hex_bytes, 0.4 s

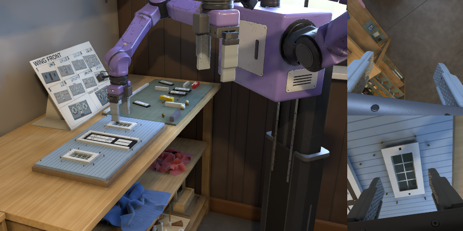R -202 525 1329, 0 100 0, 36 0 93, 70. L 85 204 769, 0 100 0, 39 0 -92, 94. Base. Camera 600, 0 37 93, 100 1 0

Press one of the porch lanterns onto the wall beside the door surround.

8018057F58008008004187FC7F88038008008000008008006F1
